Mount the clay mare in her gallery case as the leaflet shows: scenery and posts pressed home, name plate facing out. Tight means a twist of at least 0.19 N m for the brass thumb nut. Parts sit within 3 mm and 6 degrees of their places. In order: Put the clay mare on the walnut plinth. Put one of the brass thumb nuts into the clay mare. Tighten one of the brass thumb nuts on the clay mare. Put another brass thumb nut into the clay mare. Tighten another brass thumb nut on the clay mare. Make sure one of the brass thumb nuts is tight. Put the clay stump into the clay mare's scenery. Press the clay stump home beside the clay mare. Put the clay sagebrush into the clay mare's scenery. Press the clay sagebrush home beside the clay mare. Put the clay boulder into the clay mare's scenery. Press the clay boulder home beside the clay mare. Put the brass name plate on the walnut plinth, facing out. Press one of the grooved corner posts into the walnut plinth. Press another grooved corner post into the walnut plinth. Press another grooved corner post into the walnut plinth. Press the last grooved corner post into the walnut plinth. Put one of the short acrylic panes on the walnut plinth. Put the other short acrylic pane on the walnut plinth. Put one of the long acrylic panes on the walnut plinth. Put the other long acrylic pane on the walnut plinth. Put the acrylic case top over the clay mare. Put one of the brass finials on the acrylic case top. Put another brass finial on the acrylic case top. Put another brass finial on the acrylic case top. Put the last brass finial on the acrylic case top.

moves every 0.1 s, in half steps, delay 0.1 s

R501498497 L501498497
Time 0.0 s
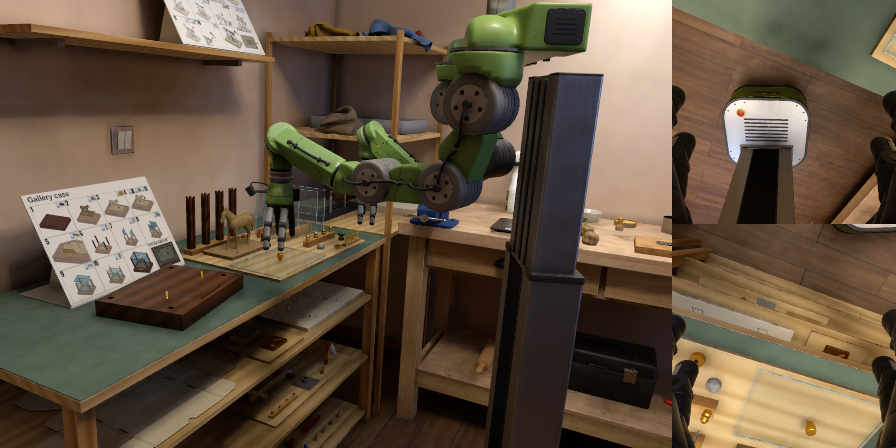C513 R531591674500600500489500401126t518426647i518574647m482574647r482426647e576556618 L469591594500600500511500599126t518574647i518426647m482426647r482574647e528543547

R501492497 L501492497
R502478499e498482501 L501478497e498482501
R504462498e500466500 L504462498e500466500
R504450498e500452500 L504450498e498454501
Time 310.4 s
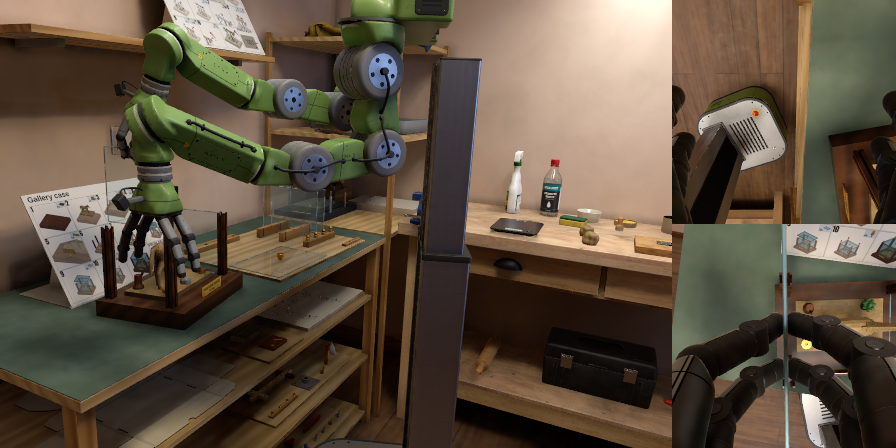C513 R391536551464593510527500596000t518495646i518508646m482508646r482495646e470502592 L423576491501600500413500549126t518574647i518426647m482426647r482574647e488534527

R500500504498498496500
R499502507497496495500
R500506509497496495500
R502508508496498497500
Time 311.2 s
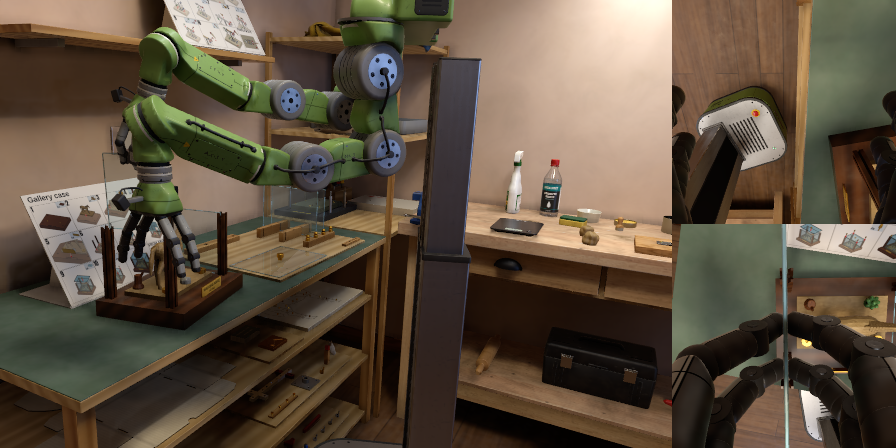C513 R391539552468594507525501597000t518495646i518508646m482508646r482495646e469503594 L423576491501600500413500549126t518574647i518426647m482426647r482574647e488534527

R504510503
R504508504
R504508504
R504508503
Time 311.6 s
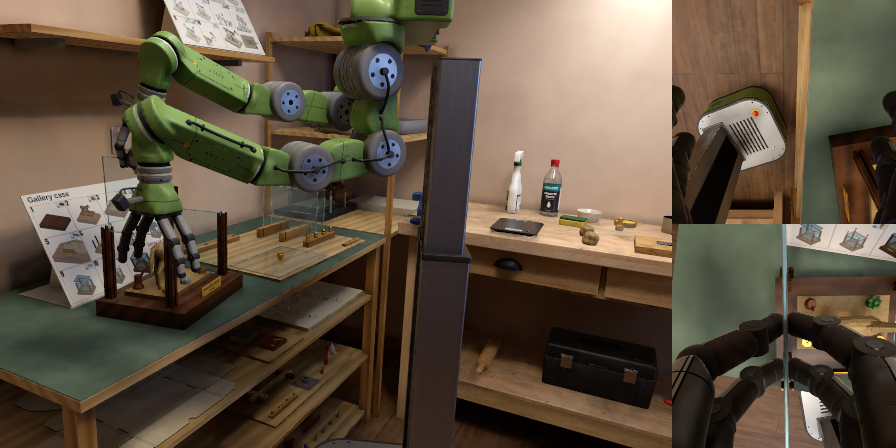C513 R390541552468595507525501597000t518495646i518508646m482508646r482495646e469504594 L423576491501600500413500549126t518574647i518426647m482426647r482574647e488534527

R501506502
R499504503
R500502504499500503500
R502502504
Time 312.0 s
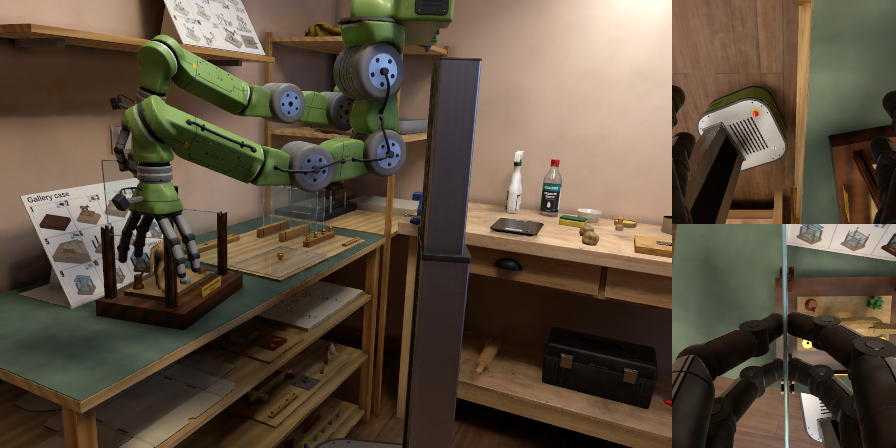C513 R390543552468595507525501597000t518495646i518508646m482508646r482495646e469504594 L423576491501600500413500549126t518574647i518426647m482426647r482574647e488534527

R506504504502500504500
R508504503502500504500
R509504500502500504500
R509504500500500504500
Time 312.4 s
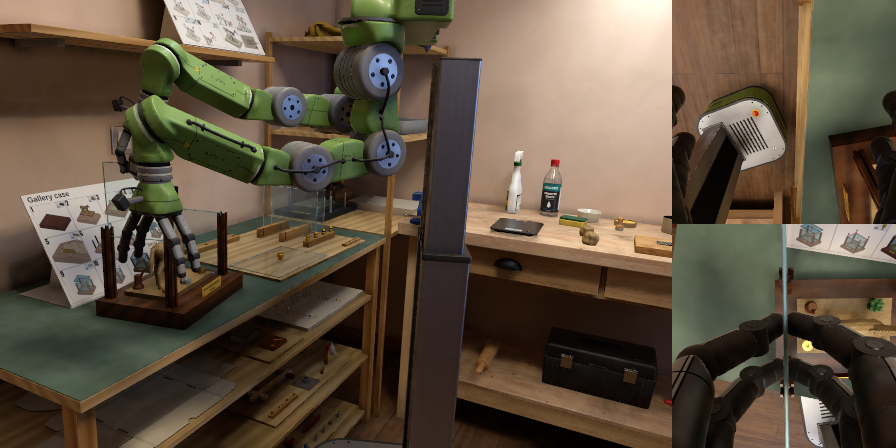C513 R390544552466594508525501597000t518495646i518508646m482508646r482495646e470507594 L423576491501600500413500549126t518574647i518426647m482426647r482574647e488534527

R509506500500500504500
R508508503
R506506504501500502500
R506508504
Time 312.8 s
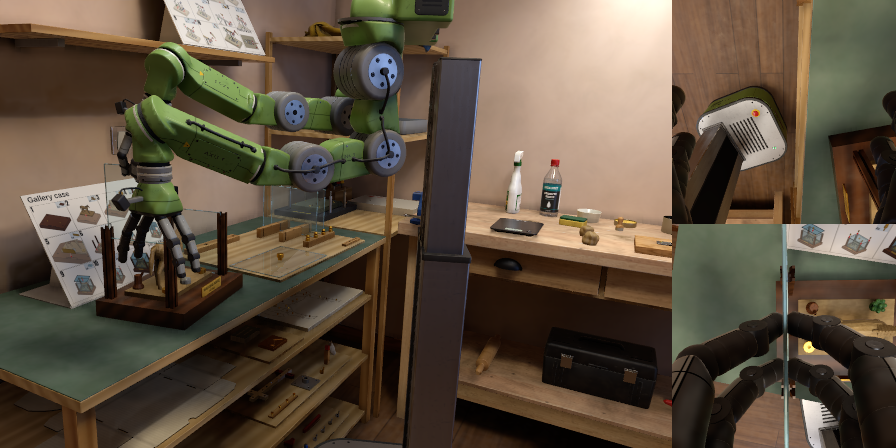C513 R391546552464593508525501597000t518495646i518508646m482508646r482495646e471509594 L423576491501600500413500549126t518574647i518426647m482426647r482574647e488534527

hold
R505500502
hold
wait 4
R505498506
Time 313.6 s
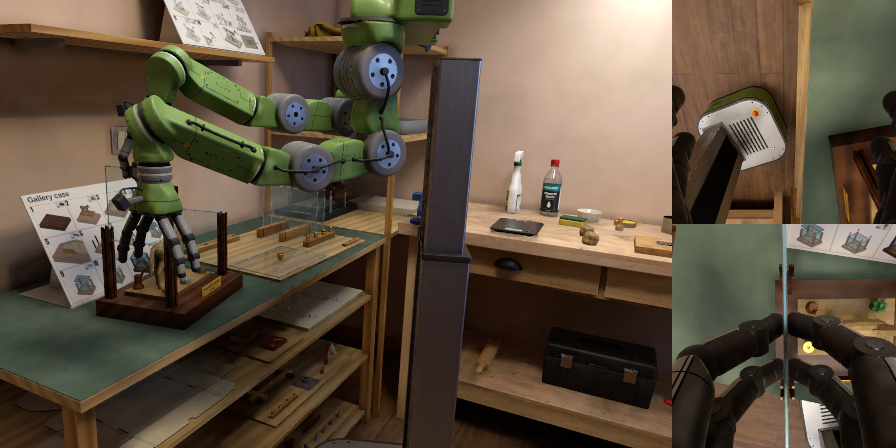C513 R392547552464593508525501597000t518495646i518508646m482508646r482495646e472511594 L423576491501600500413500549126t518574647i518426647m482426647r482574647e488534527

hold
hold
hold
R504512503
R504532503
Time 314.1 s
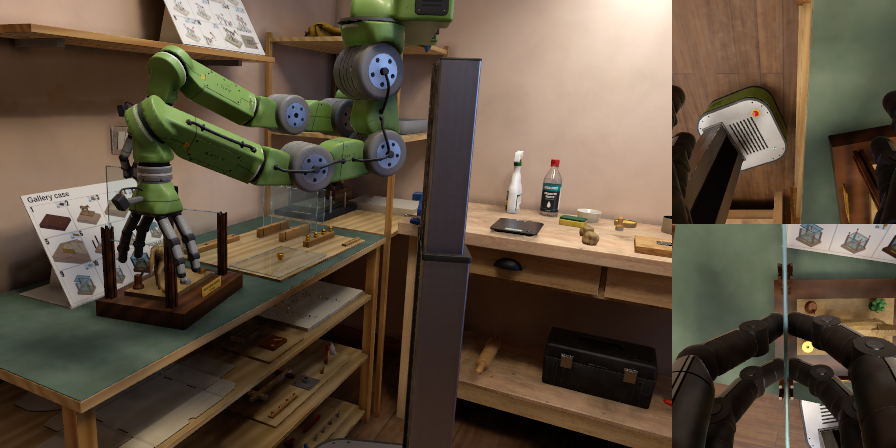C513 R392547552464593508525501597000t518495646i518508646m482508646r482495646e472511594 L423576491501600500413500549126t518574647i518426647m482426647r482574647e488534527

R504552503
R501562502
R504572503
R504572503
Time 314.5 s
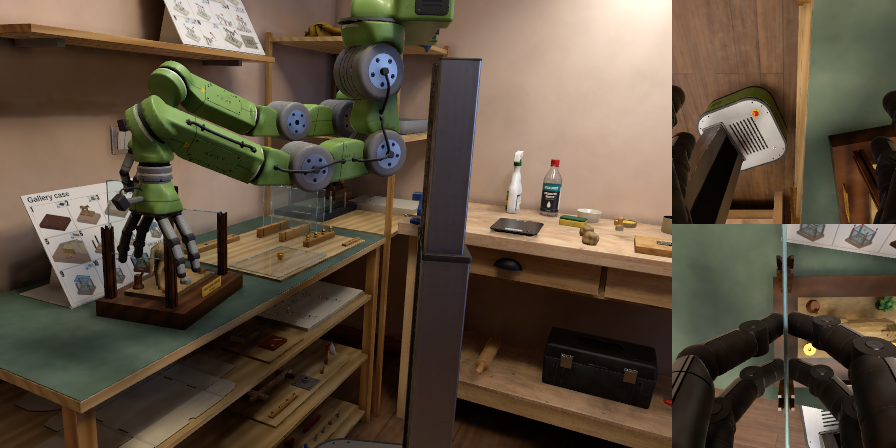C513 R392557552464593509525501597000t518495646i518508646m482508646r482495646e473516595 L423576491501600500413500549126t518574647i518426647m482426647r482574647e488534527

R504570503
R504570503
R504568503
R504558503t500519488i500469480r500529481
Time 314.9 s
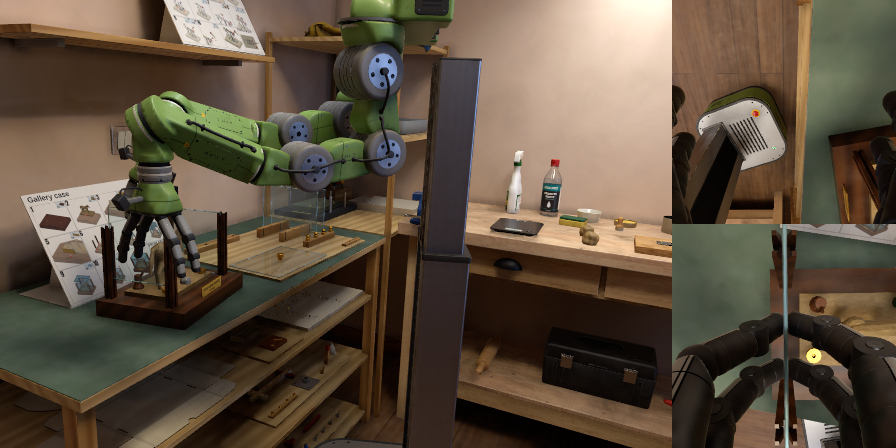C513 R392572552464593509525501597000t518495646i518508646m482508646r482495646e474523596 L423576491501600500413500549126t518574647i518426647m482426647r482574647e488534527

R504542503
R504526503t500515492i500476486m500476487r500523487
R504510503t500505498i500491497m500491497r500508497
R504502503t500499500i500501500m500501500r500499500
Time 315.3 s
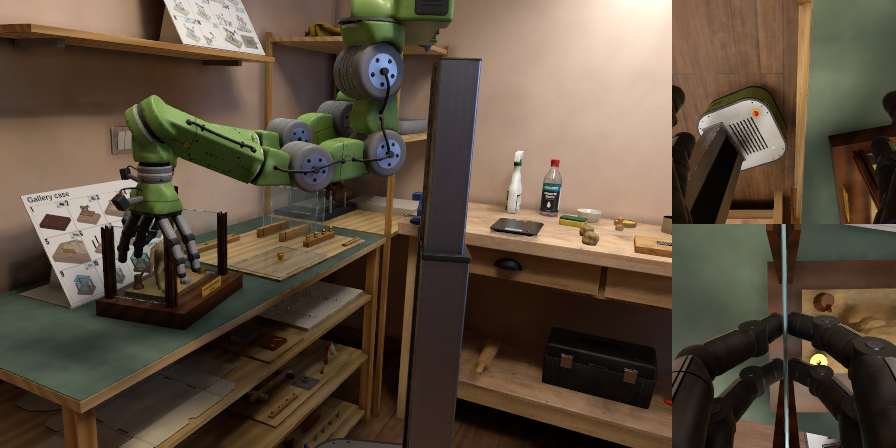C513 R392582552464593509525501597000t518495646i518508646m482508646r482495646e474526596 L423576491501600500413500549126t518574647i518426647m482426647r482574647e488534527

Rt500499500i500501500m500501500
Rt500499499i500502499m500502499r500499499
Rt500499499i500502499m500502499r500499499
Rt500495500i500504500m500504500r500495500
Ri500505500m500504500r500494500
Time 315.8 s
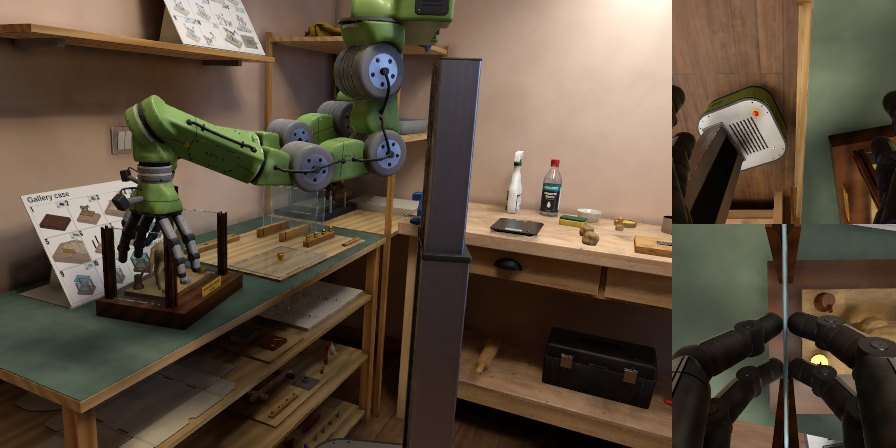C513 R392583552464593508525501597003t518492646i518511646m482511646r482492646e474526596 L423576491501600500413500549126t518574647i518426647m482426647r482574647e488534527

Ri500503501m500502501
Rt500498500i500500501r500498500
hold
hold
R504480503
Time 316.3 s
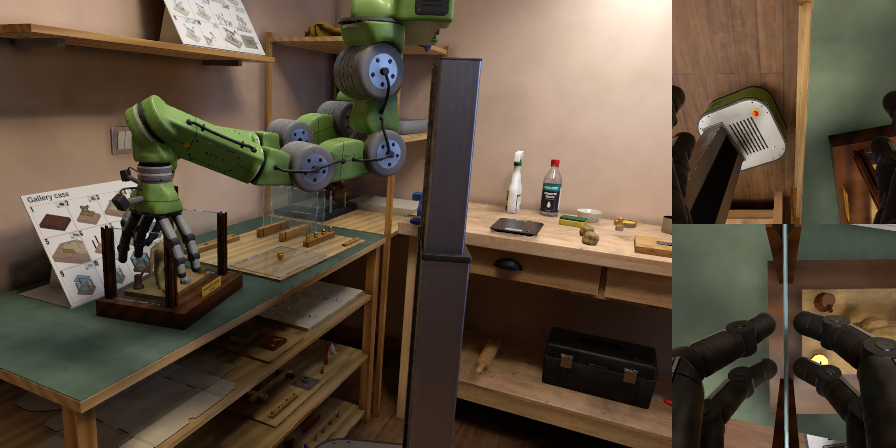C513 R392583552464593508525501597011t518487646i518514647m482513647r482487647e474526596 L423576491501600500413500549126t518574647i518426647m482426647r482574647e488534527

R504462503
R504448507500502500500
R507446519500506500500
R512452547499514498500
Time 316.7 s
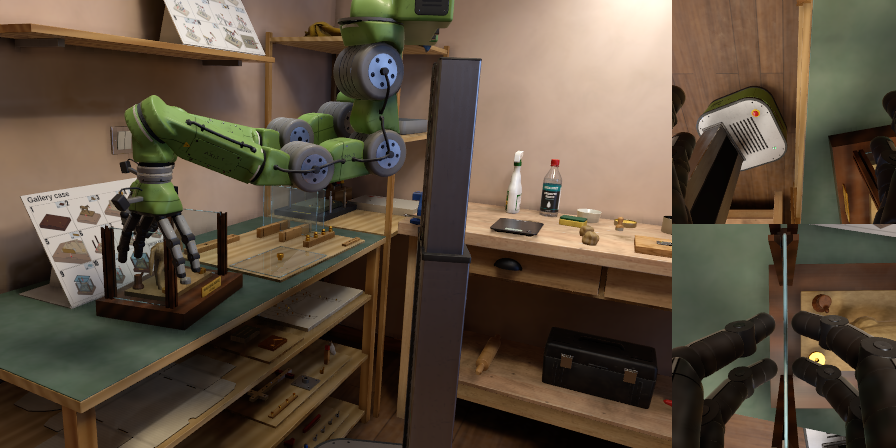C513 R392575553464593509526501597010t518487646i518513647m482513647r482487647e475525597 L423576491501600500413500549126t518574647i518426647m482426647r482574647e488534527

R521466577500524496500
R527478598500532496500
R530486610499536494500
R532492614498540492500
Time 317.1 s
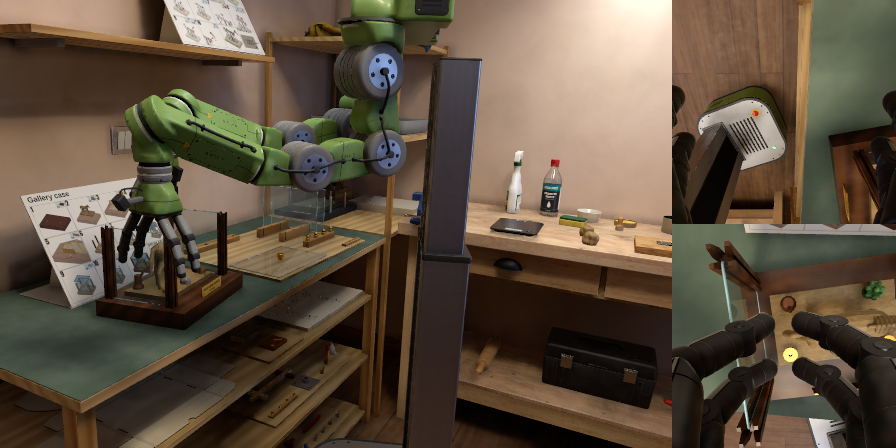C513 R395569566467593513540502592010t518487646i518513647m482513647r482487647e477529603 L423576491501600500413500549126t518574647i518426647m482426647r482574647e488534527

R530494615499542494500
R529496613499544494500
R530498615496546493500
R532498614496548493500
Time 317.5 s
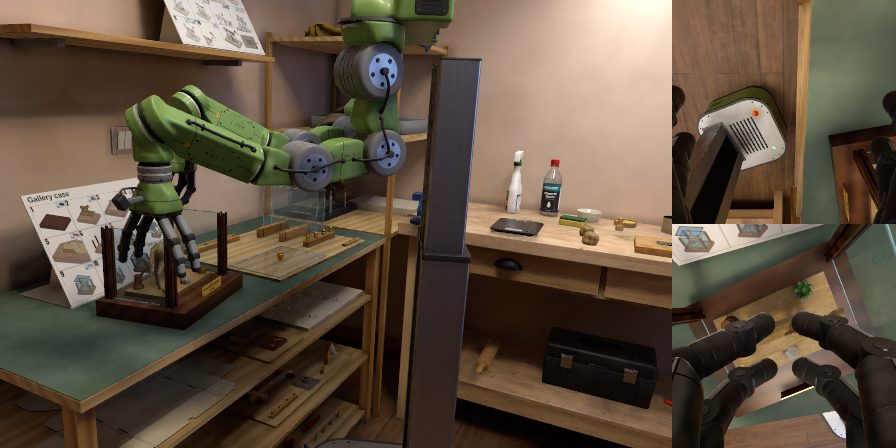C513 R401567589475595519564502577010t518487646i518513647m482513647r482487647e480534614 L423576491501600500413500549126t518574647i518426647m482426647r482574647e488534527

R533500615496550493500
R532500614496552493500
R531498616495554494500
R532498614495554494500
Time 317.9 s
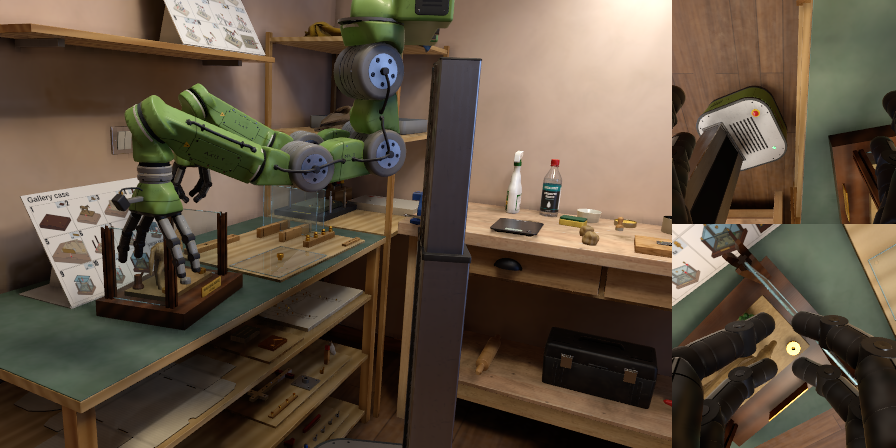C513 R408567615487597521589501546010t518487646i518513647m482513647r482487647e484535627 L423576491501600500413500549126t518574647i518426647m482426647r482574647e488534527

R533498615493556495500
R533498615493556495500
R535498615494558496500
R535500615495558498500
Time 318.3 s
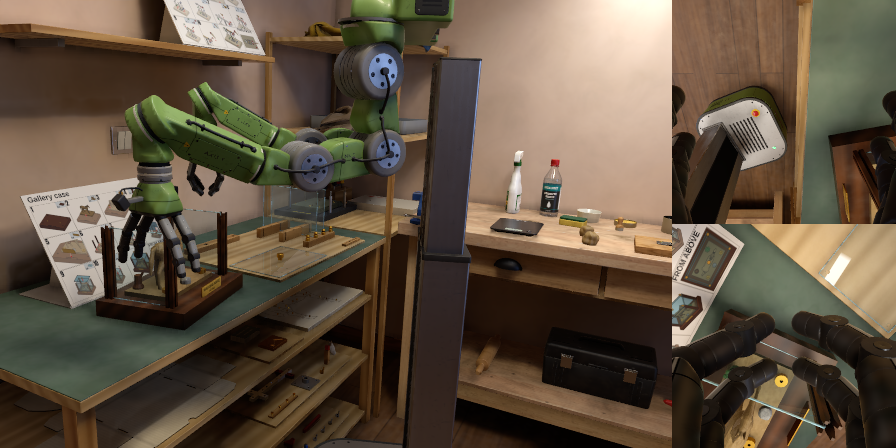C513 R414567639498598519600500509010t518487646i518513647m482513647r482487647e487533638 L423576491501600500413500549126t518574647i518426647m482426647r482574647e488534527

R537500615493558499500
R537500614493558499500
R538498613494556501500
R538500613494556501500
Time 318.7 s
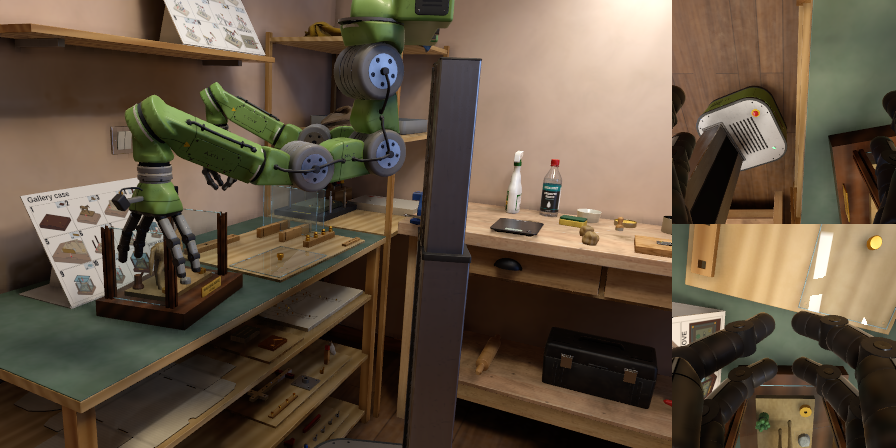C513 R420567659504599513596499472010t518487646i518513647m482513647r482487647e490531645 L423576491501600500413500549126t518574647i518426647m482426647r482574647e488534527

R540500612495556503500
R539500610496556504500e517472543 Le497502499
R541500609496556504500e517470543 Le497504499
R541502609496556506500e513482545 Le497504499
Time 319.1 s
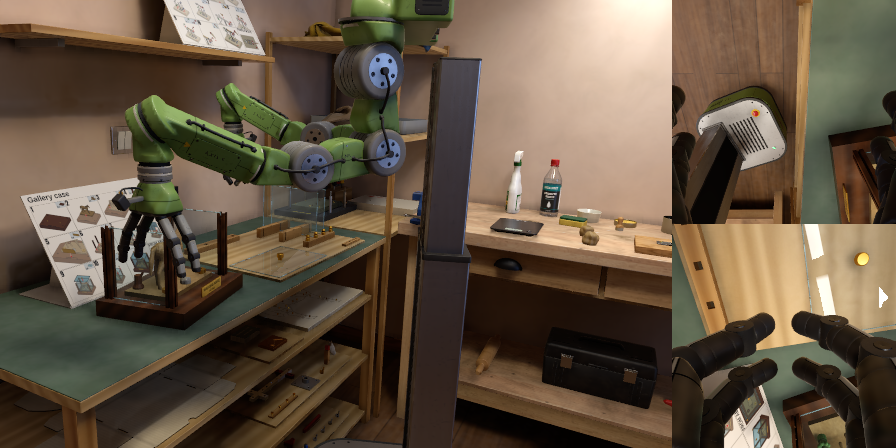C513 R427567682507600506577498436010t518487646i518513647m482513647r482487647e493528655 L423576491501600500413500549126t518574647i518426647m482426647r482574647e488534527

R544506610498554505500e508500547
R545504607498552505500e508500547
R545504607499552507500e508500547
R546506606499552507500e511502548
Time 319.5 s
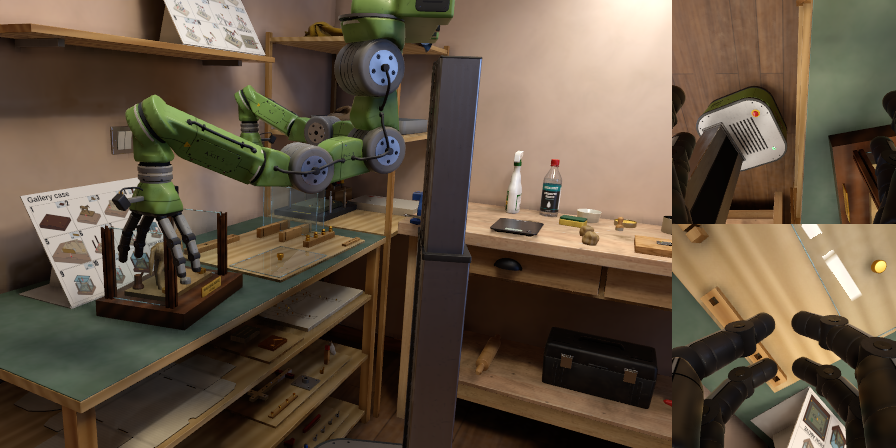C513 R435568705504600500547498412010t518487646i518513647m482513647r482487647e495526665 L423576491500600500413500549126t518574647i518426647m482426647r482574647e488535526

R550508605501550506500
R552508604501548506500
R551510602502546508500
R551512602504544507500
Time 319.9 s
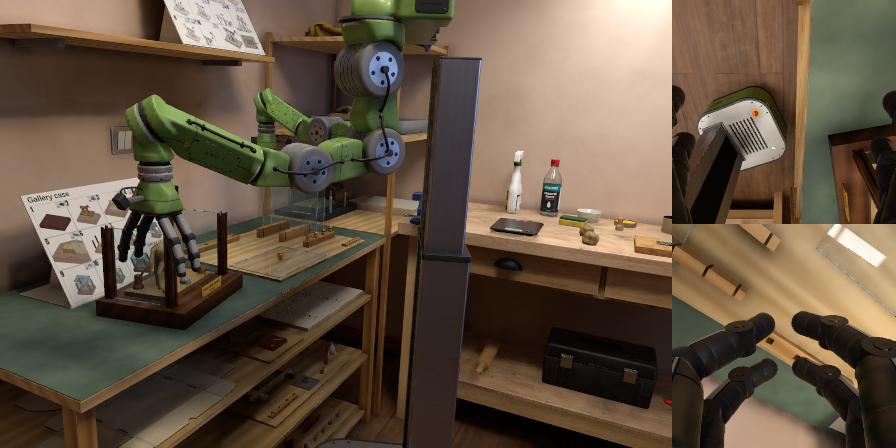C513 R444570727499600498511498401010t518487646i518513647m482513647r482487647e497527675 L423576491500600500413500549126t518574647i518426647m482426647r482574647e488535526

R553514601504544507500
R553514601503542505500
R554516598504540504500
R554518594504536504500
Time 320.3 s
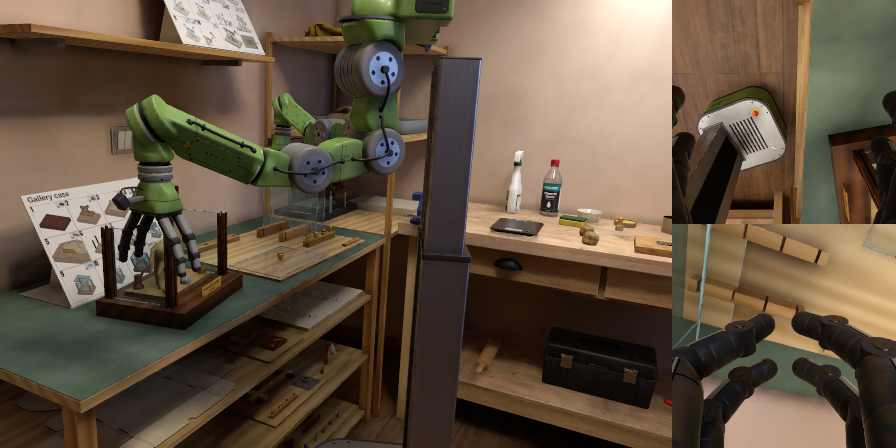C513 R456573752494600500476499403010t518487646i518513647m482513647r482487647e500529690 L423576491500600500413500549126t518574647i518426647m482426647r482574647e488535526

R551518589504532504500
R545516576504526504500
R536514558504520504500
R523512538504512503500
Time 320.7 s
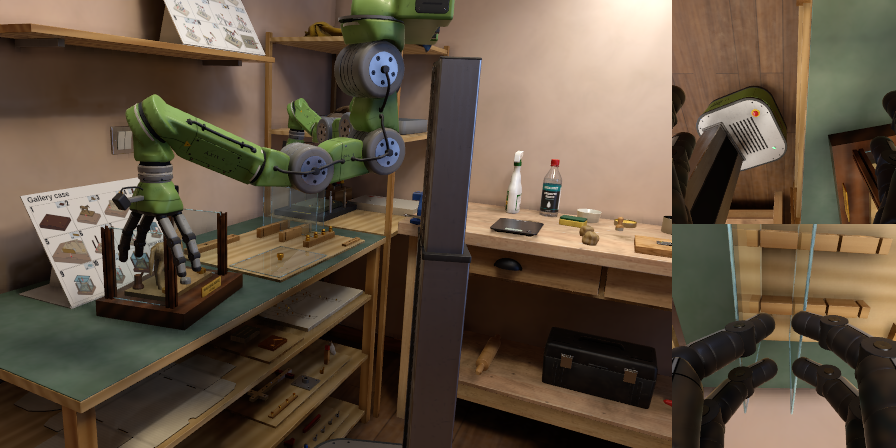C513 R464577768492600503457499410010t518487646i518513647m482513647r482487647e503528698 L423576491500600500413500549126t518574647i518426647m482426647r482574647e488535526

R514508520503506501500
R505504506
hold
R501498497
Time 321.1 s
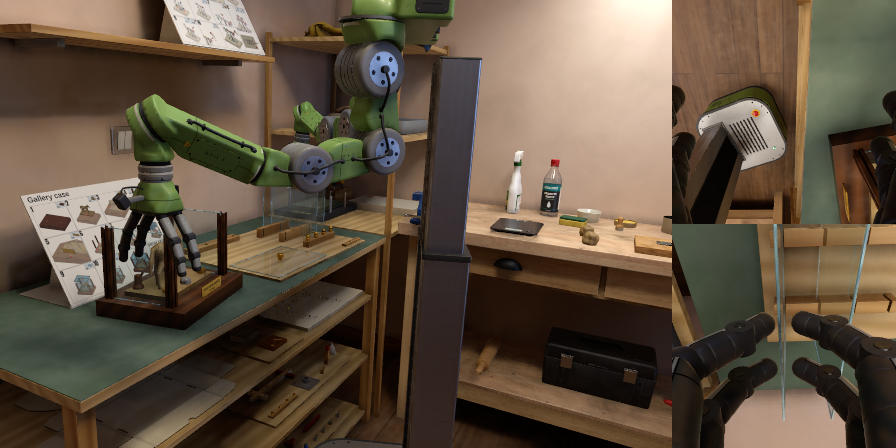C513 R468579774491600504452499412010t518487646i518513647m482513647r482487647e504527702 L423576491501600500413500549126t518574647i518426647m482426647r482574647e488535526

hold
hold
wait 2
R501498493
hold
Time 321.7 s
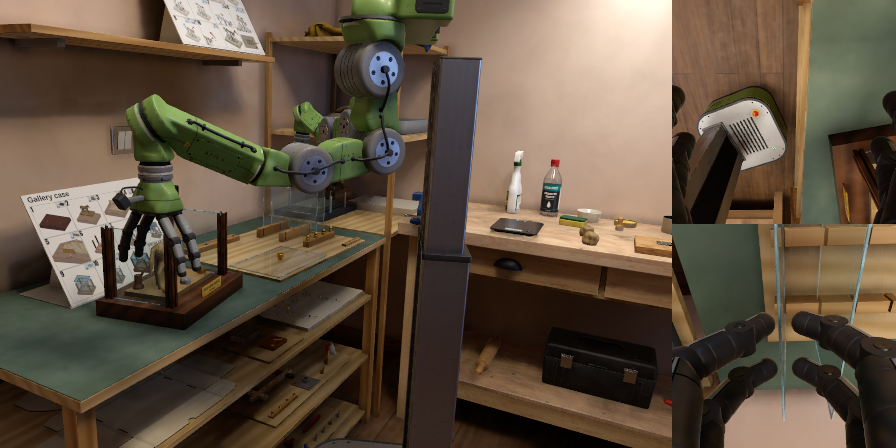C513 R467579774491599505452500412010t518487646i518513647m482513647r482487647e504528701 L423576491500600500413500549126t518574647i518426647m482426647r482574647e488535526

hold
hold
hold
R505508502498500501500
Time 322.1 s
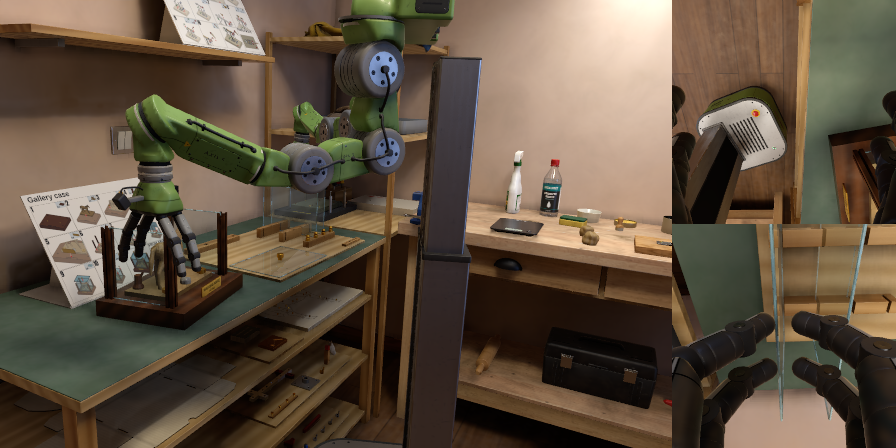C513 R467579774491599505452500412010t518487646i518513647m482513647r482487647e504528701 L423576491501600500413500549126t518574647i518426647m482426647r482574647e488535526

R509520504497500504500
R508534503
R504542500
R502534499
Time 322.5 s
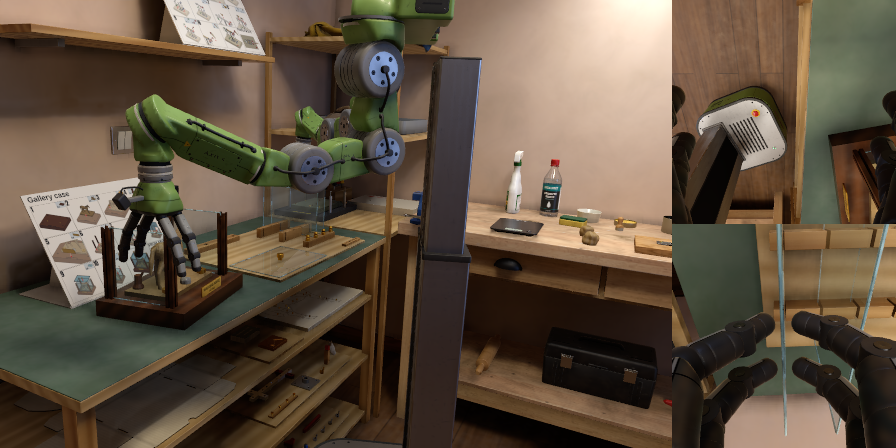C513 R468585775490599503452498412010t518487646i518513647m482513647r482487647e505529702 L423576491500600500413500549126t518574647i518426647m482426647r482574647e488535526

R501522497
R503510496
hold
hold
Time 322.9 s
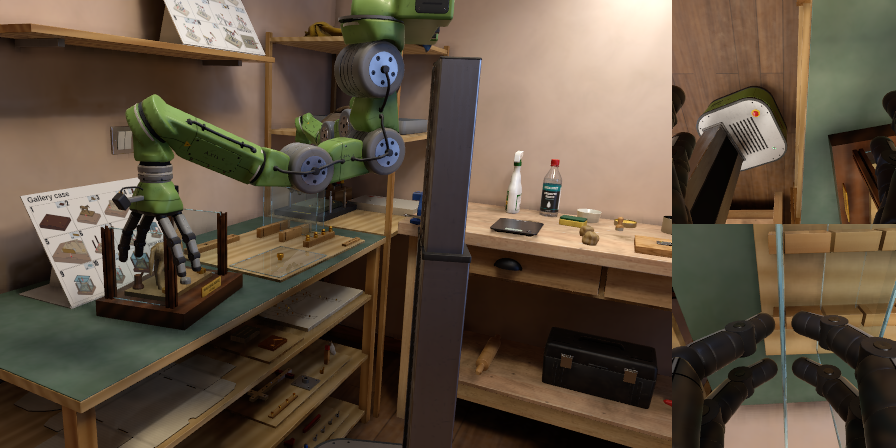C513 R468590775490599503452498412010t518487646i518513647m482513647r482487647e505531702 L423576491501600500413500549126t518574647i518426647m482426647r482574647e488535526

Rt500502500i500497500m500496500r500503500
Rt500504500i500494500m500494500r500505500
Rt500504500
Rt500504500i500494499m500494499r500505500
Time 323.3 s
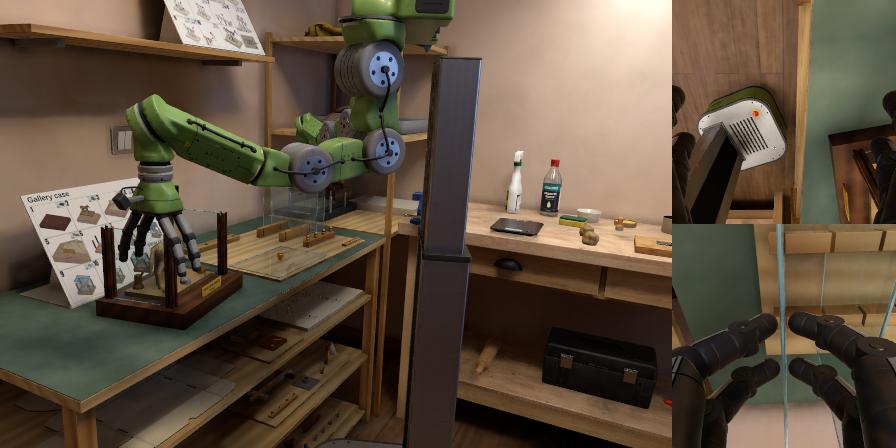C513 R468590775490599503452498412005t518489646i518510647m482510647r482490647e505531701 L423576491500600500413500549126t518574647i518426647m482426647r482574647e488535526

Rt500504500i500495499m500495499r500505500
Rt500501500i500498499m500498499r500501499
Rt500508496i500487494m500487494r500513494
Rt500515491i500476486m500476486r500524486
Rt500521488i500468480m500468480r500531480
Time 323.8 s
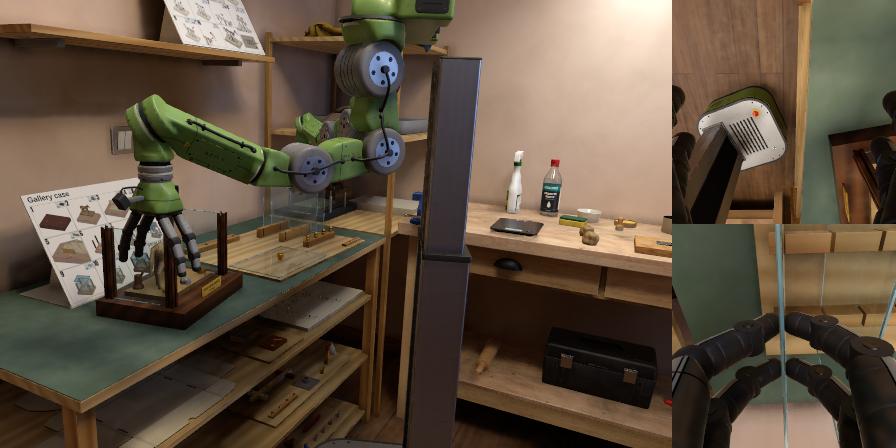C513 R468590775490599503452498412000t518492646i518507647m482507647r482492646e505531701 L423576491501600500413500549126t518574647i518426647m482426647r482574647e488535526

R502494499
R501478497i500470481m500470481r500530481
R501460497
R501446497
